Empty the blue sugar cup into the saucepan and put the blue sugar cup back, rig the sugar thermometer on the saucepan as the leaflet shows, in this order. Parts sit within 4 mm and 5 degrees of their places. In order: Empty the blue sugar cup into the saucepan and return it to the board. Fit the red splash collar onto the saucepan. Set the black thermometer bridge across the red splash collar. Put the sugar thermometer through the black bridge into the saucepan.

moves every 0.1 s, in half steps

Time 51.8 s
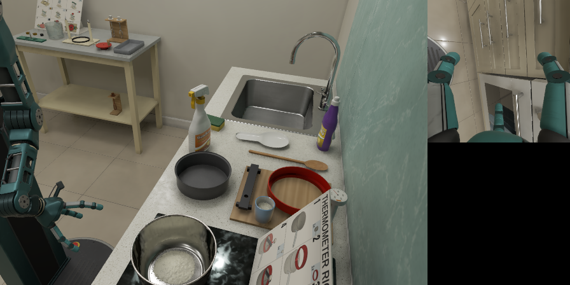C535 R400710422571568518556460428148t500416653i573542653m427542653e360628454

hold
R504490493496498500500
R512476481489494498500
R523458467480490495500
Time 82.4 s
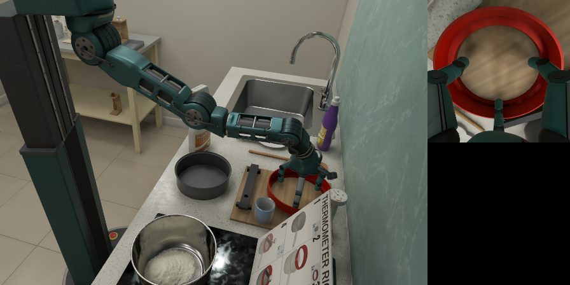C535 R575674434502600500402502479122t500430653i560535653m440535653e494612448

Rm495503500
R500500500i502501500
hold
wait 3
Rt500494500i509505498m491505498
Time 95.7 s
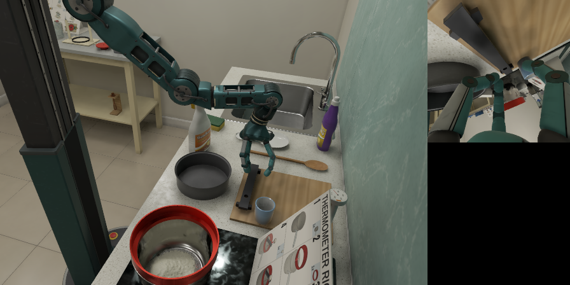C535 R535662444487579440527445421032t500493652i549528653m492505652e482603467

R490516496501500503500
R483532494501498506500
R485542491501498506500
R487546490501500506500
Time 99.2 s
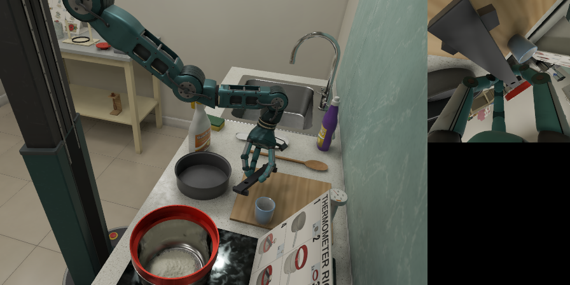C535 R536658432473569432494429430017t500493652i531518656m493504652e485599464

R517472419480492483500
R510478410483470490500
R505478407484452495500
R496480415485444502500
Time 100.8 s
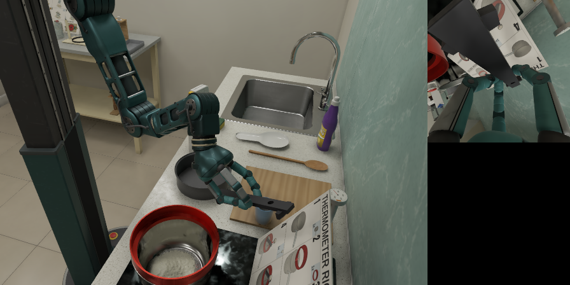C535 R523629374569550447566426516017t500493652i531518656m493504652e451619445

R431470425491466523500
R419490434500472526500
R410506445508474529500
R403518459514476527500
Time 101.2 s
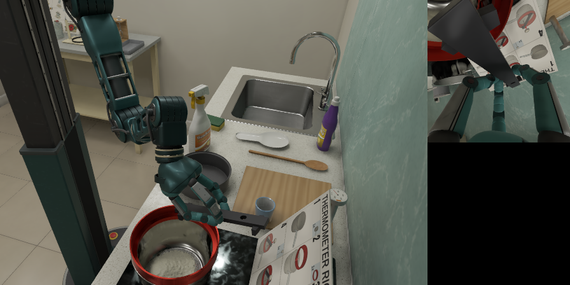C535 R504628361567565464574440530017t500493652i531518656m493504652e447616433

R402524473518480528500
R411526485520484524500
R426526494520488517500
R453526500513492510500
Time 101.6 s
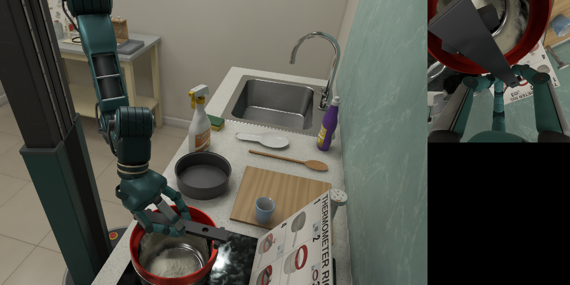C535 R486634358560578482579447530017t500493652i531518656m493504652e442614425

R478524501506496506500
R493516503
R499504502
hold
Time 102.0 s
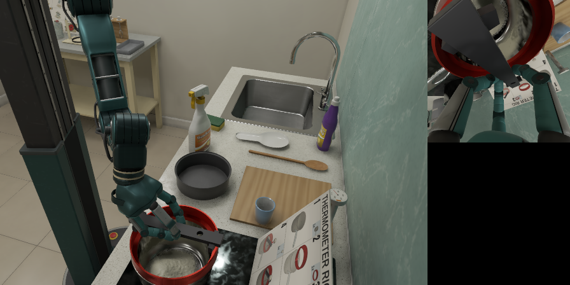C535 R484637359558580484580448530017t500493652i531518656m493504652e440614425

hold
hold
R499512502504498500500
R500526504508496502500
R501528503507496504500
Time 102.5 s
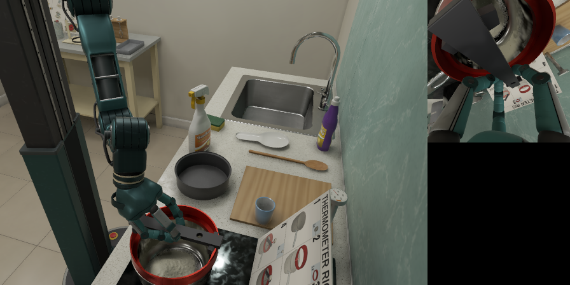C535 R484640359558580487580447530017t500493652i531518656m493504652e440614425

R500522500
R500520500
R499518502
R499510502
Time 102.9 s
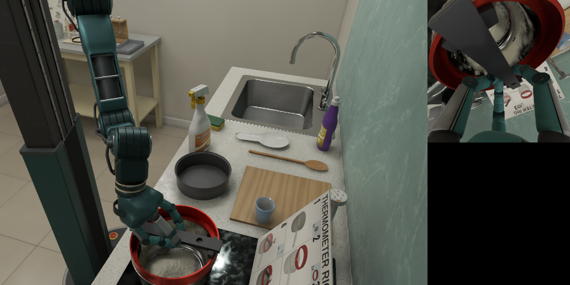C535 R484644359557581489580448530017t500493652i531518656m494504652e440615426

Rt500501499m501499499
hold
Rt500502498m502499499
Rt500491499i507504500m491505499
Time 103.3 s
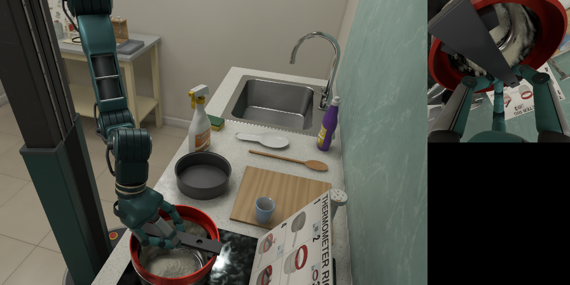C535 R484645359557581489580448530018t500492652i531518656m492504652e440615426

Rt500490497i518510500
Rt500490496i520511500m491505499
Rt500491500i515509498m492505500
Rt500496503i504502497m497502501
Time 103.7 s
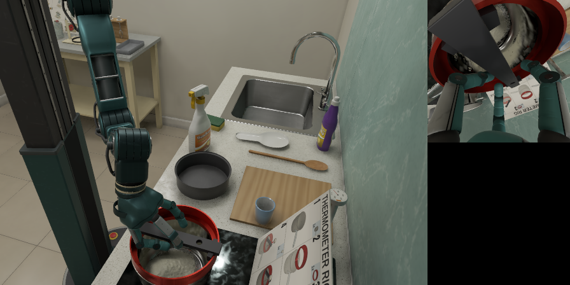C535 R484645359557581489580448530047t500480648i549528656m483510651e440615426

Rt500500504i499499497
Ri497498498m501499501
hold
Rm501499501
Ri500500499
hold
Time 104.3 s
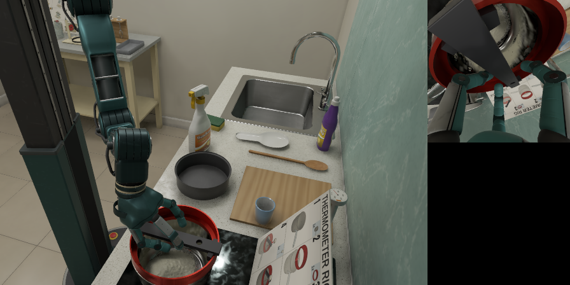C535 R484645359557581489580448530046t500480652i546527653m482510653e440615426

hold
R497482498
R493464496
R497462493498502496500
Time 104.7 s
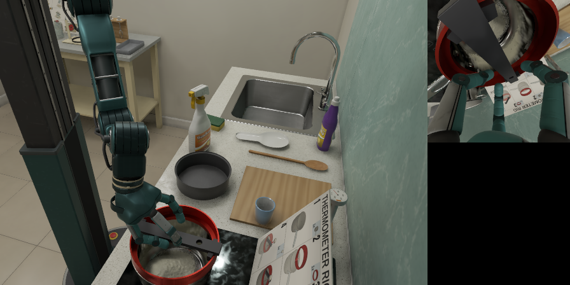C535 R483640359557581488580448530046t500480652i547527652m483510653e440614425

R507470493496506491500
R527476491496514483500
R547480489494522475500
R565480490492528467500
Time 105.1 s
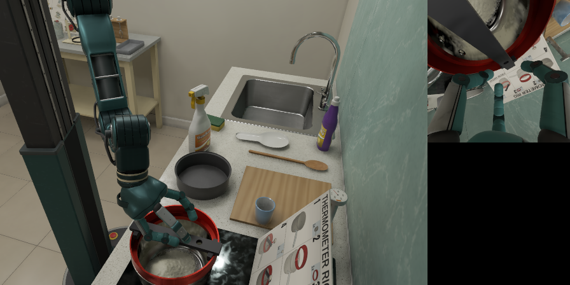C535 R491635356567571477575437522046t500480652i547527652m483510653e441614425

R572476493496534460500
R574474498504538455500
R572476504511538455500
R569480514518538459500
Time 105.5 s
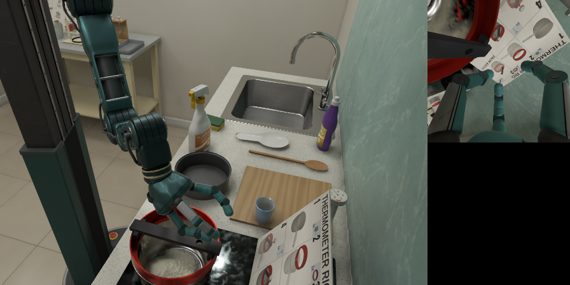C535 R508629356577549459554416500046t500480652i547527652m483510653e443616429

R566484522526538462500
R564490530533536466500
R564496537538534469500
R563500543541534476500
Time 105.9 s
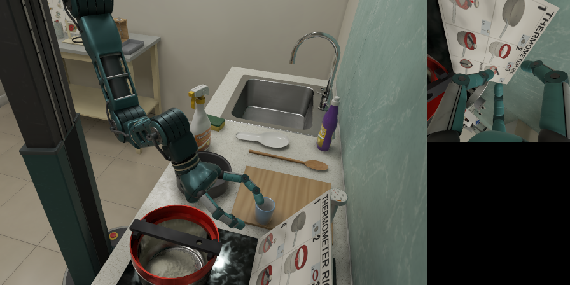C535 R522627363575542449528410466046t500480652i547527652m483510653e447616433

R563504550545532481500
R562506557545532483500
R563506562547534484500
R565504563545536483500
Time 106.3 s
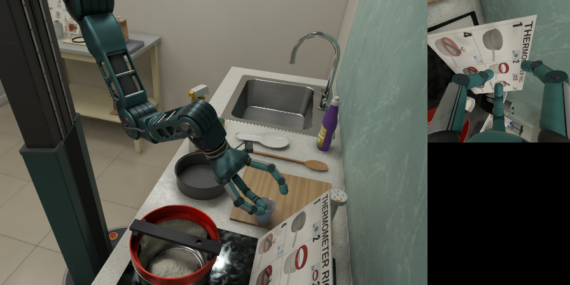C535 R536628375567551447503426433046t500480652i547527652m483510653e454614435

R566500564542536481500
R564498560541536478500
R562496557541538476500
R560492551541538476500
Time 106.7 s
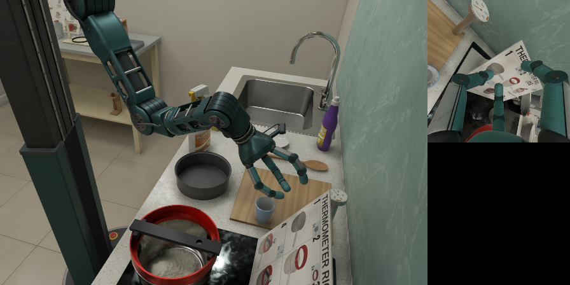C535 R550628389561558445471452417046t500480652i547527652m483510653e460613440

R558492547541536476500
R554492542539536475500
R550496540541534476500
R546496535543532475500
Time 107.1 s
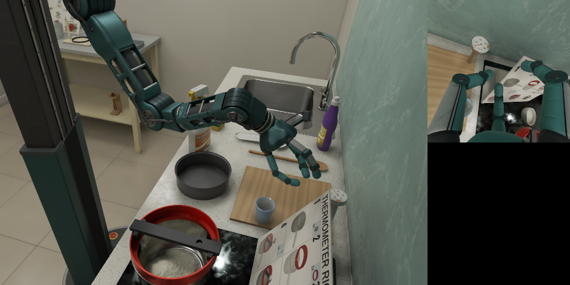C535 R562627398557564448443486419046t500480652i547527652m483510653e465612443

R545496530543534475500
R544496524544532478500
R543498522544530478500
R542500516546530479500
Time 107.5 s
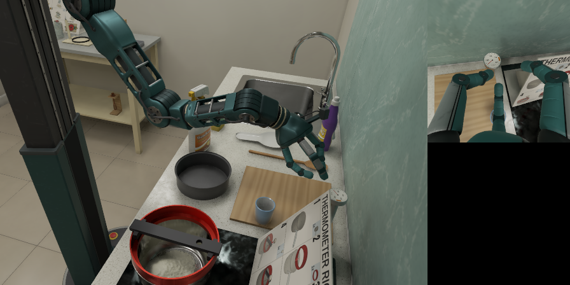C535 R572626403557570457425523438046t500480652i547527652m483510653e469610445

R543498514546530479500
R541498513545528481500
R539500510542526481500
R533502504537522483500
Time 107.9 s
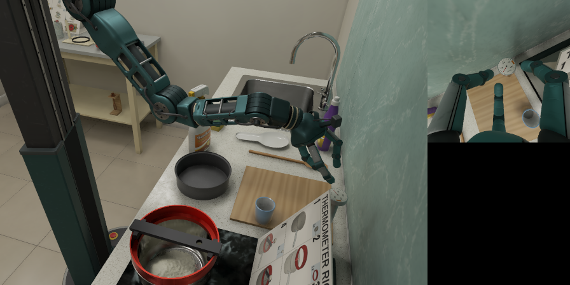C535 R581626406560574470420550467046t500480652i547527652m483510653e473606445

R527506502529516487500
R518512502517510492500
R510518499508504495500
R506514499
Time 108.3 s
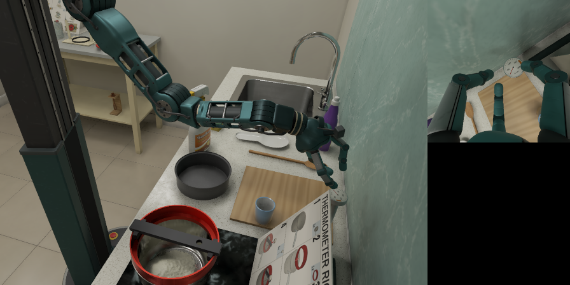C535 R585629406562574475421558478046t500480652i547527652m483510653e475604444

hold
hold
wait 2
Rt500507500i513507500m507496500
hold
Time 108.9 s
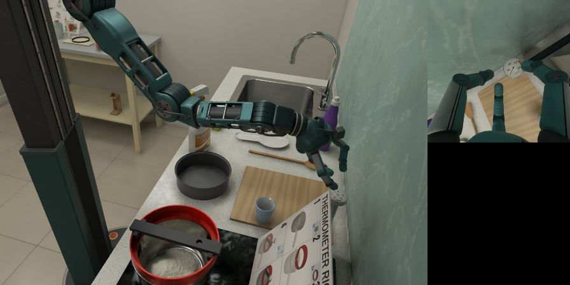C535 R585629406562574475422558478046t500482652i549529653m484509653e475604444

Rt500506500i512507500
Ri509505500
hold
hold
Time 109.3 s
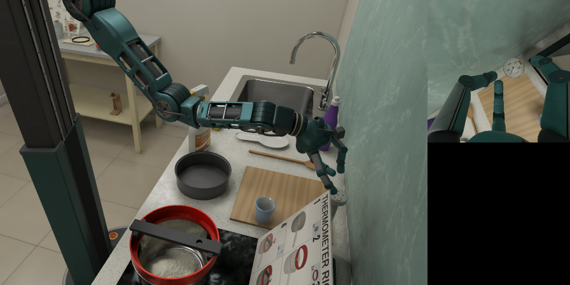C535 R585629406562574475422558478049t500488652i564537653m490506653e475604444

hold
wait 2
R504518498500502500500
R509536496
R514544492
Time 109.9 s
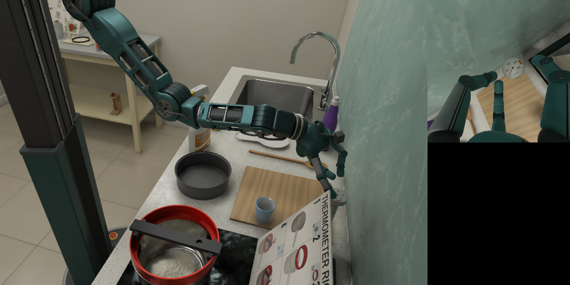C535 R586633406562574474421558479049t500488652i564537653m490506653e476603444

R515544488
R511538486
R509530489
R506516494
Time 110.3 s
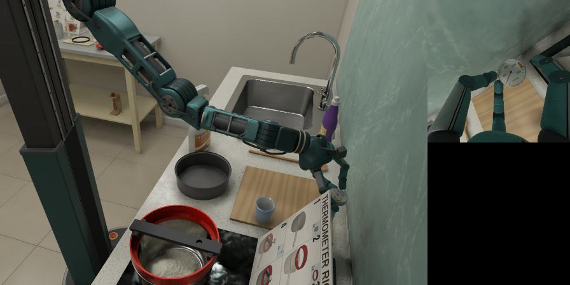C535 R589642403562574474421558479049t500488652i564537653m490506653e480599441

hold
hold
R500498500
hold
hold
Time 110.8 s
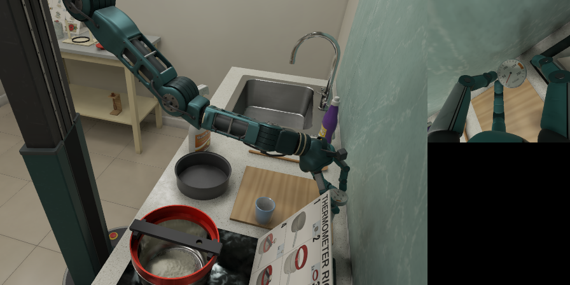C535 R589642403562574474421558479049t500488652i564537653m489506653e480598441

Ri486492502
Ri479488503
Ri481489502
Ri486492499
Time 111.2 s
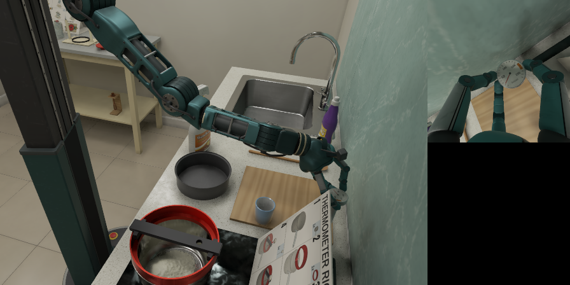C535 R589642403562574474421558479038t500488653i549529655m489506653e480598441

Ri485492499
Ri482489498m502499498
Ri480488498
Rt500502499m504498497
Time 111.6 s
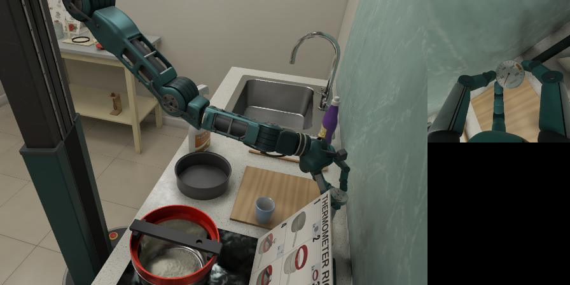C535 R589642402562574474421558479038t500486653i547527655m488507653e480598441

Rt500504499m505497497
Rt500505498m507496497
hold
hold
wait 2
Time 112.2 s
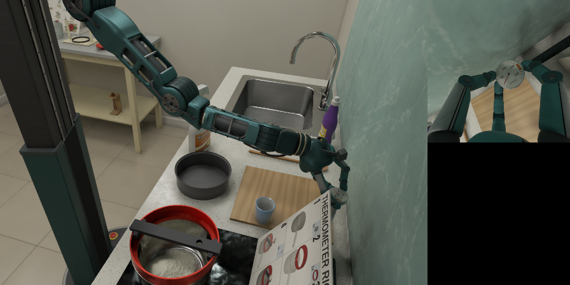C535 R589642403562574474421558479037t500487653i547527655m488507653e480598441

R500480500
R500456500
R498434499
R497420501
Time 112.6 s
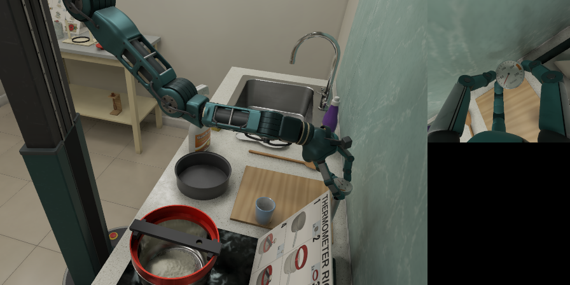C535 R589631403562574474421558479037t500487653i547527655m488507653e479599442

R498412499
R500412500
R501412498
R498418499
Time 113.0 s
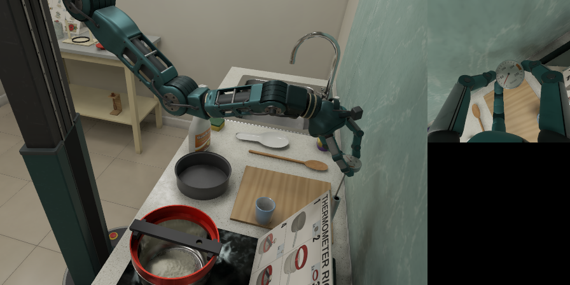C535 R589612402562574474421558479037t500487653i547527655m488507653e481597441

R495432497503500499500
R487452494504498500500
R462468486509492501500
R436482477513488501500
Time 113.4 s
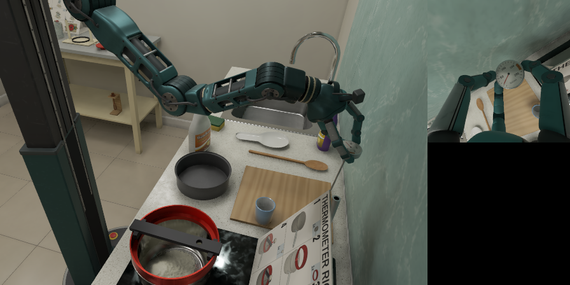C535 R583603401562576480422559479037t500487653i547527655m489507653e481595438

R413492470514486499500
R398496468512486496500
R392500469506490494500
R395502468500494493500
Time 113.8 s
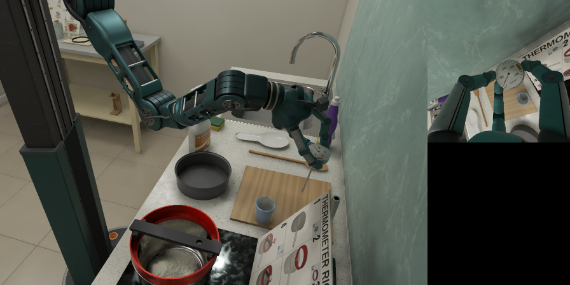C535 R561602394566574490426563477037t500487653i547527655m489507653e468604431

R396502467498498492500
R398504463497500493500
R400504457497502498500
R401504451496504502500
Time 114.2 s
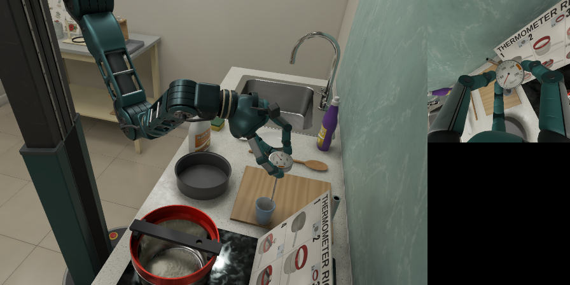C535 R539602385569572487428565476037t500487653i547527655m489507653e454611429

R402506449495504504500
R405506449495506504500
R405504449495506504500
R405504451494506506500
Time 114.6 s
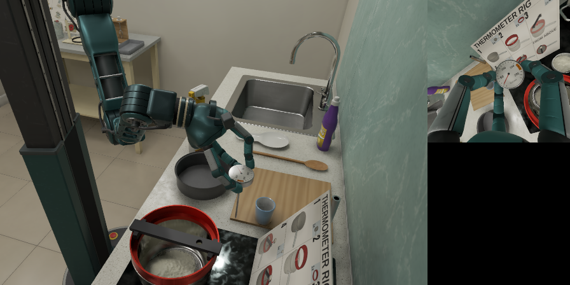C535 R518603374566573482425562476037t500487653i547527655m489507653e444614426

R410504456494508506500
R416504460494508506500
R438506471495506504500
R460504480
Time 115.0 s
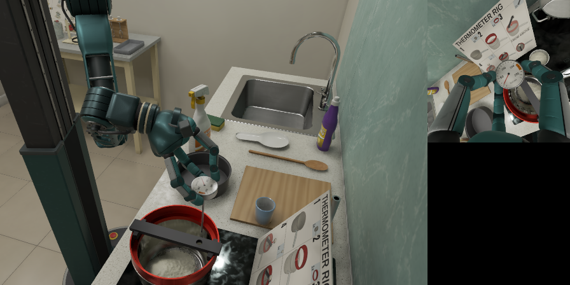C535 R501605366563574476422559478037t500487653i547527655m489507653e436615424

R482502491499502502500
hold
hold
hold
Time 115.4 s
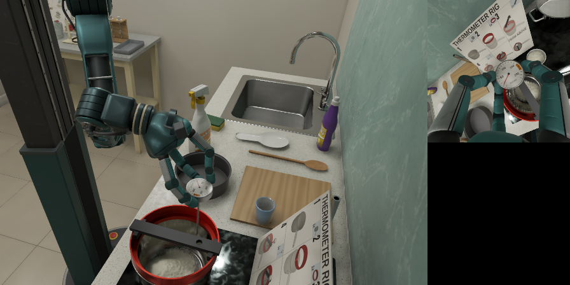C535 R500605365562574475422558478037t500487653i547527655m489507653e435615424

hold
R498504499495500497500
R498508499491498495500
R497518501494498494500
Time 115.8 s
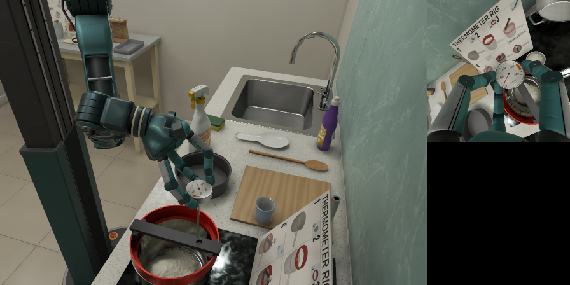C535 R500606365564572473423559475037t500487653i547527655m489507653e434616425

R499526502
R500530500
R502534501
R500548500
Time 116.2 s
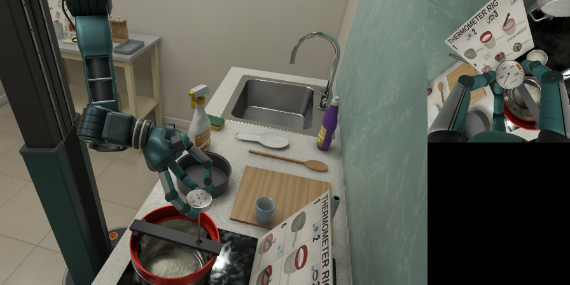C535 R500613365565571473424560475037t500487653i547527655m489507653e433618429

R500562500
R500570500
R500574500
R499572502
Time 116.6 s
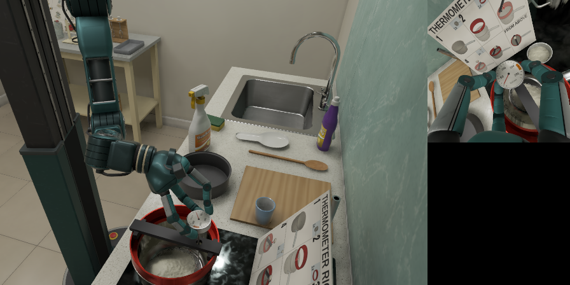C535 R500629365565571473424560475037t500487653i547527655m489507653e431621435

R500568500
R500556500
R500540500
R499530502
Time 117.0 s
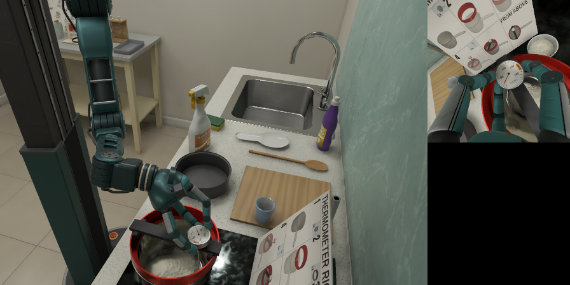C535 R500640365565571473424560475037t500487653i547527655m489507653e430622438

R499524502
R499514502
R500504500
hold
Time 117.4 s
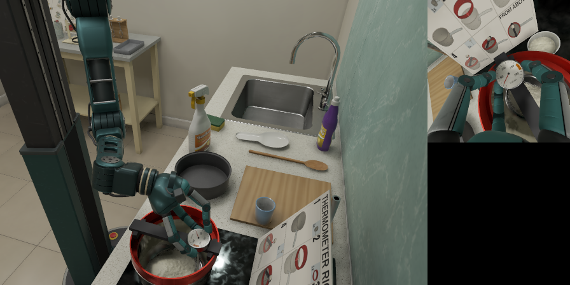C535 R500643365565571473424560475037t500486653i547527655m489507653e430623439

hold
hold
hold
Rt500486499i512507500m491505499
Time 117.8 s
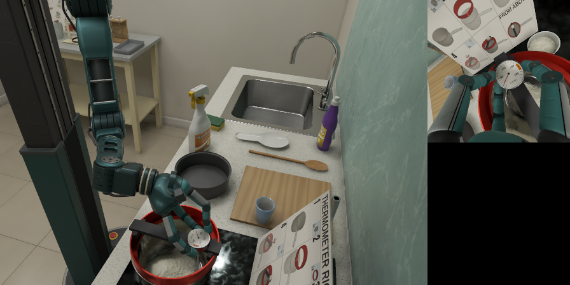C535 R500643365565571473424560475037t500486653i547527655m489507653e430623439

Rt500484500i516509498m490506500
Rt500486498i521512496m491505499
Rt500480500i514508497m487508501
Rt500477501i509505499m486508502
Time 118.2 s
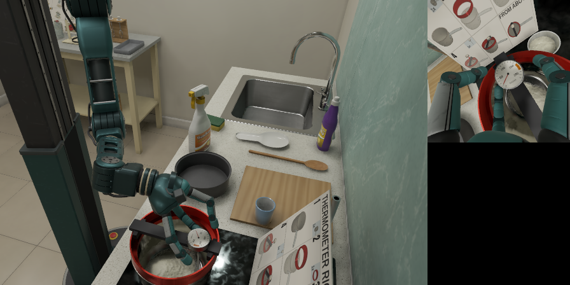C535 R500643365565571473424560475079t500463652i567539652m475514652e430623439

Rt500476500i503502500m484509502
Rm485509500
Rt500494499i499499500m486508499
Rt500499500m488507499
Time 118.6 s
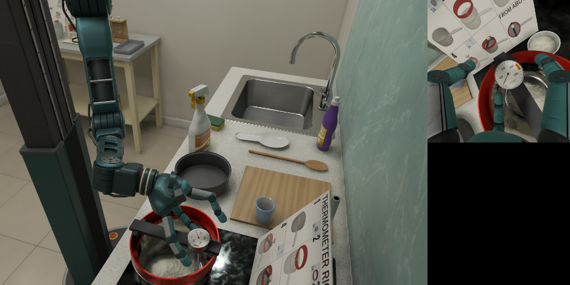C535 R500643365565571473424560475106t500444652i568539653m457525653e430623439

hold
hold
hold
R494486506
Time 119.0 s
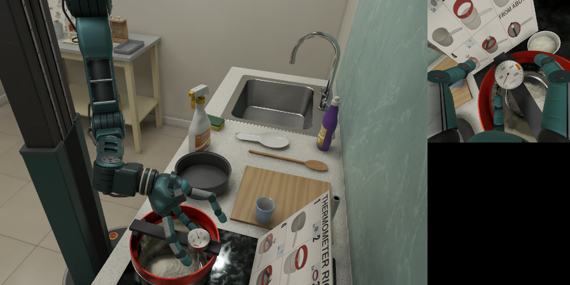C535 R500643365565571473424560475110t500444652i568539653m452528653e430623438

R487470513
R479458520
R472450523
R460444523
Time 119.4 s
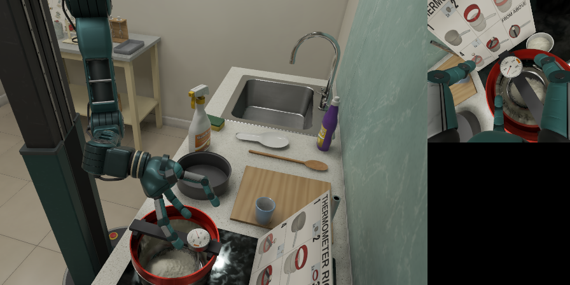C535 R494633369565571473424560475110t500444652i568539653m452528653e428624441

R450442524
R447444521
R449450518
R461464514
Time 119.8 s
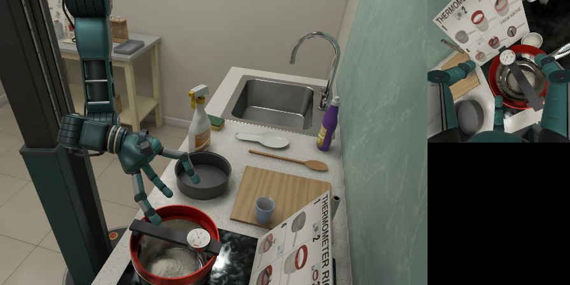C535 R483621374565571472424560475110t500444652i568539653m452528653e424624442

R476476509
R490488505
hold
hold
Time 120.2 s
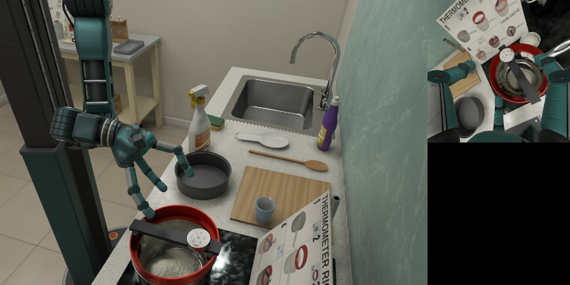C535 R481619375565571473424560475110t500444652i568539653m452528653e423624441

hold
hold
hold
hold
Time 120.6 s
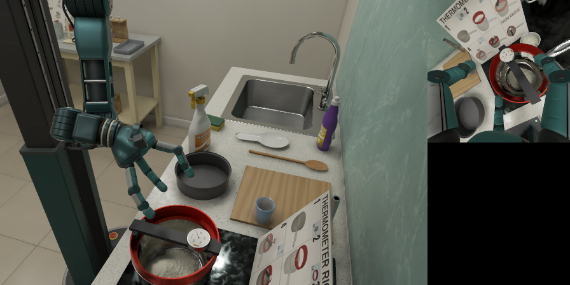C535 R481619375565571473424560475110t500444652i568539653m452528653e424624441

hold
hold
hold
hold
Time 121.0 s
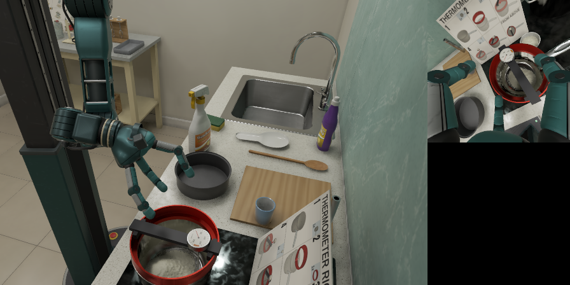C535 R481619375565571473424560475110t500444652i568539653m452528653e424624441

done
